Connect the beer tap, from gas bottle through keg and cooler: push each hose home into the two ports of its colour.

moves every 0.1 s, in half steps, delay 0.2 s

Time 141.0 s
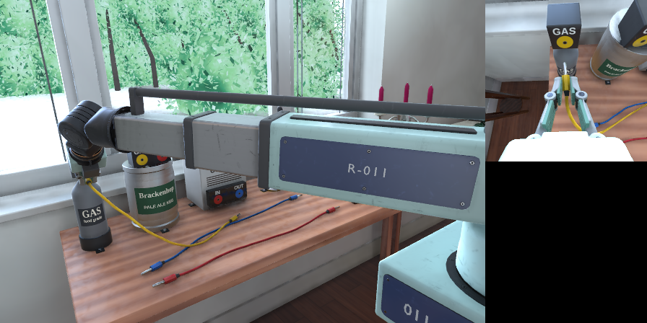C517 R401562440460567563585500553013e446526393

hold
hold
hold
hold
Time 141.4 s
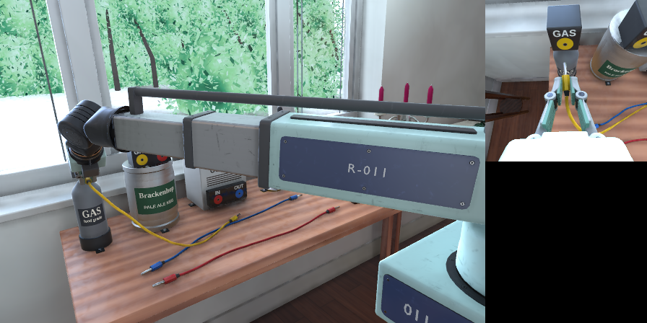C517 R400562440460567563584500553013e446526394

R495496506500502500500
R492490514500504500500
R486486522500506500500
R483484530498508499500
R482488531
R483492530500506500500
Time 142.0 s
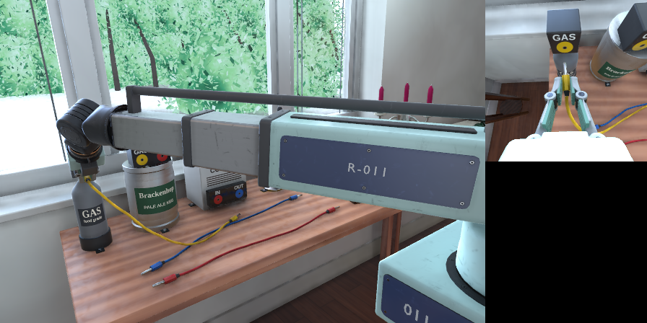C517 R399561442461567563585500552013e444525395

R482496527
R484498525
R484498525502496501500
R484500528502492501500
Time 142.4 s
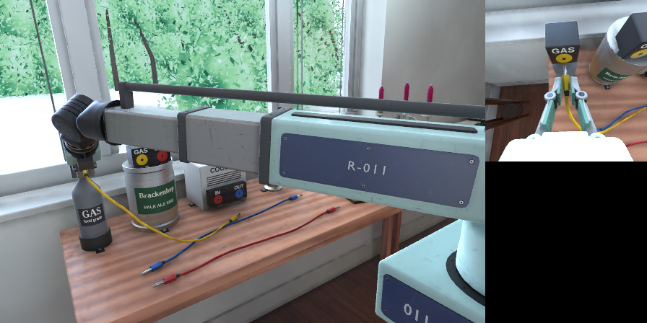C517 R397560446463567564587500549013e440523399

R483500530
R483502530502494501500
R480502530
R482502527
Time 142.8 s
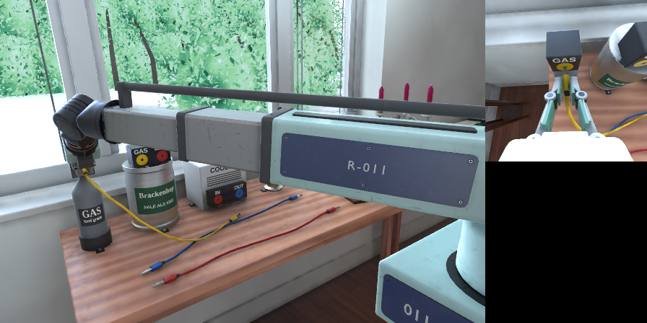C517 R394560450461567564586500552013e439524403

R485502524
hold
hold
R484502521
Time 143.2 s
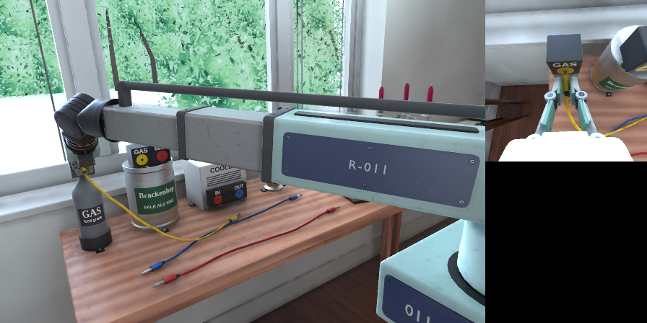C517 R393560451461567563585500553013e438523405

R485504524506498502500
R481504528
R479504532
R478504533
R481504528505500504500
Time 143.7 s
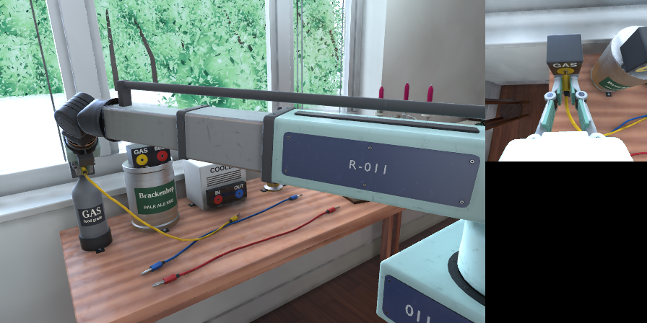C517 R393560452461568562585500553013e437523405

hold
hold
hold
R485504524
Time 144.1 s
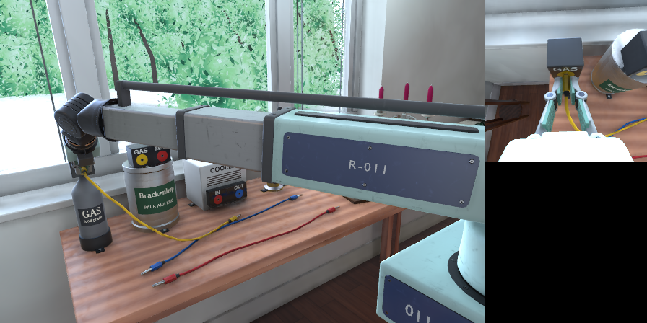C517 R392560453460567563585500553013e437523406

R484504528
R482504531
R480506533506500505500
R480506533
hold
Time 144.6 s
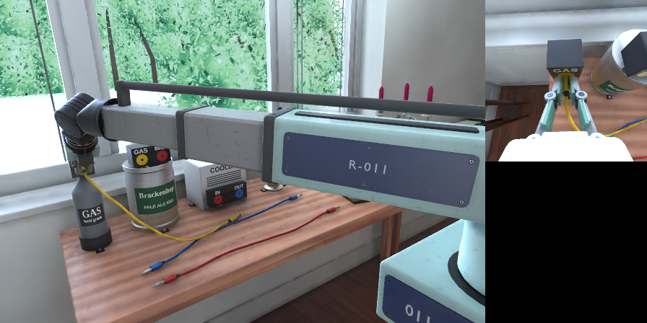C517 R392559453460567563585500553013e436523407

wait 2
R487504520504500501500
R493502510503500500500
R498500503
R502500497500500500500
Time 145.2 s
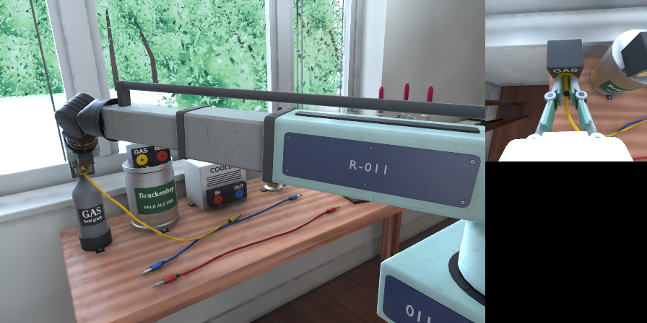C517 R392559453460567563585500553013e436524407

R505500496
hold
hold
hold
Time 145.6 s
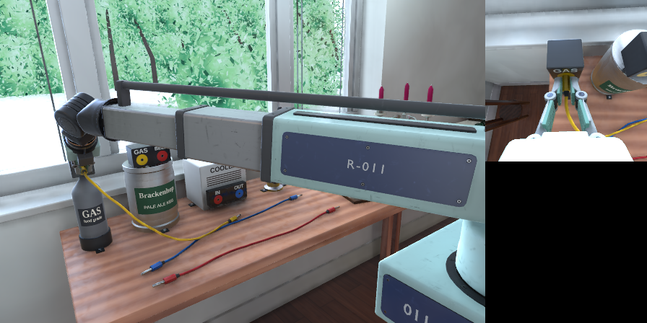C517 R392559453460567563584500554013e437523407

R504500498498502499523
hold
hold
hold
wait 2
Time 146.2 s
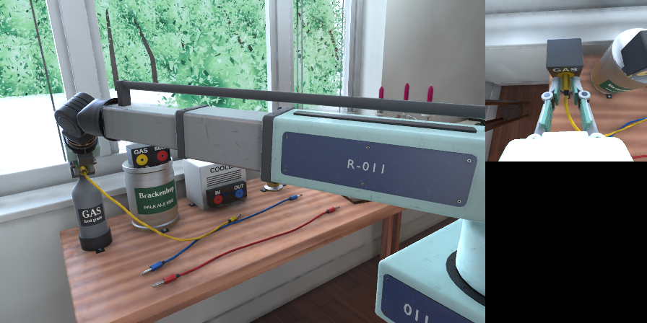C517 R392560453461568562585500553031e437523406

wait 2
R508492493
R518482489500504500500
R545468484502512501500
R572460484502522501500
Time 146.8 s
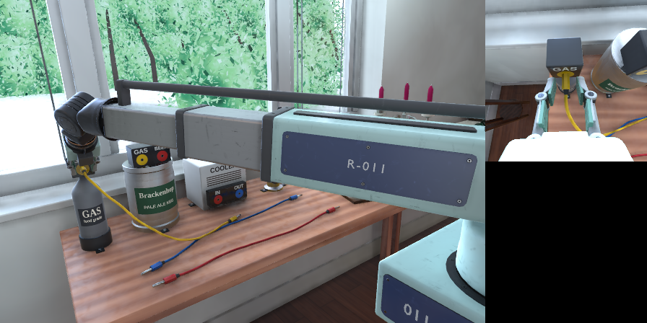C517 R393559453461568562585500553036e437523406

R598466493501532498500
R611478505500542500500
R614496521500548500500
R613510532500552500500
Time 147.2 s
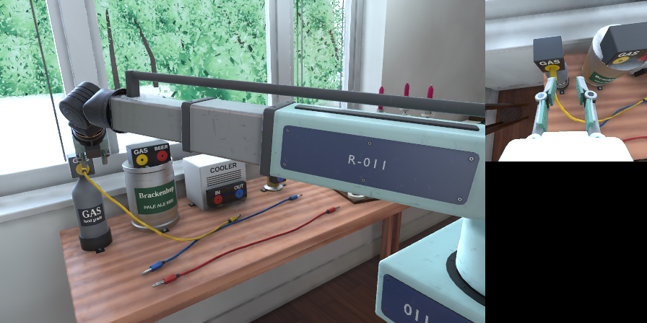C517 R403554451468567567590500543036e443519402

R608526539501554498500
R603536542501554498500
R599546541501554498500
R596552542500552500500
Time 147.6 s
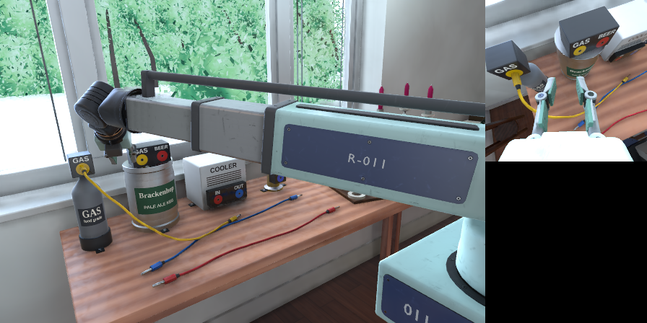C517 R421555455487567573598500517036e450519402

R593558542500554500500
R592562544500554500500
R589566541500554500500
R586570542498552499500
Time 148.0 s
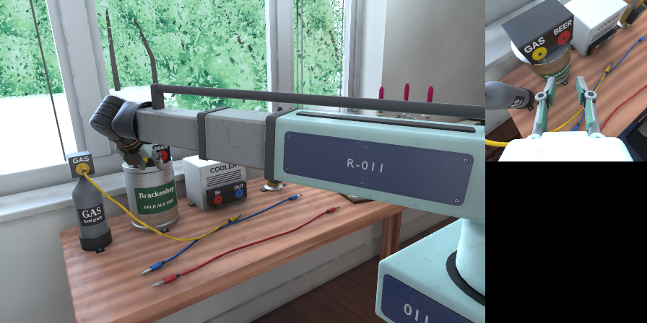C517 R436563462508567574599500489036e453525407

R586572542498552499500
R584574541498552499500
R587578540500554500500
R587580540501554498500
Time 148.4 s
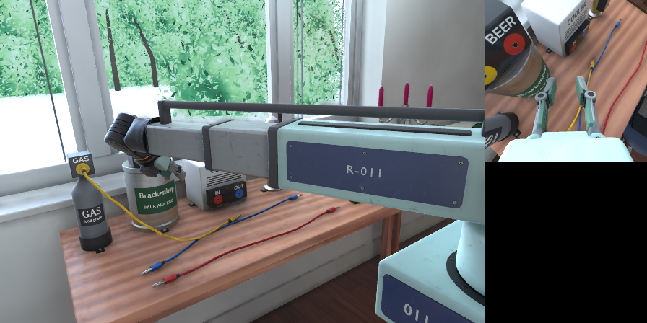C517 R449574469528567568593500462036e454534415

R590582543501554498500
R592586544500552500500
R597588547500550500500
R597586547500544500500
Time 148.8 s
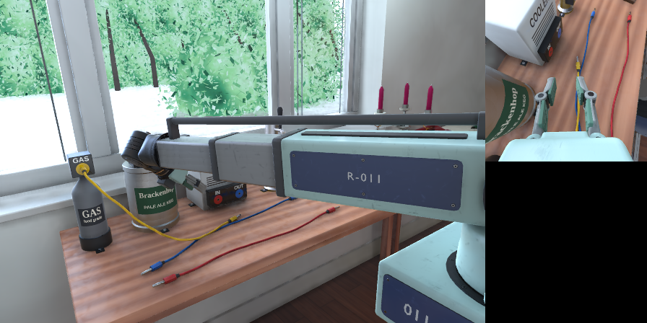C517 R462586475546567558578500438036e456545425

R586576545500536500500
R571562538500526500500
R551544528
R536530522500508500500
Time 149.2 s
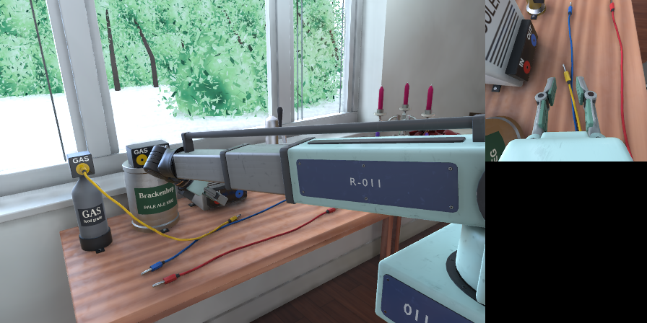C517 R477599482558567546562500421036e461556438

R524518515
R519512512
R512508507
R509506504
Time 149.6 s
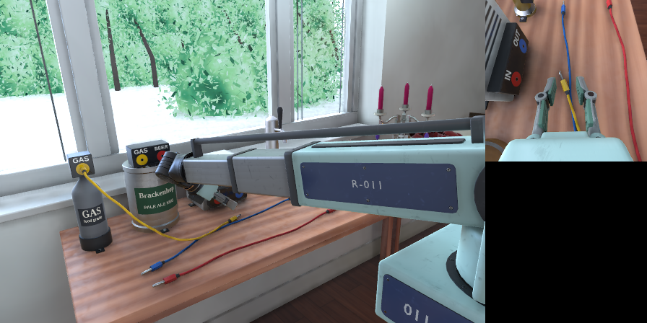C517 R483604486561567543558500418036e466562444

hold
hold
hold
hold
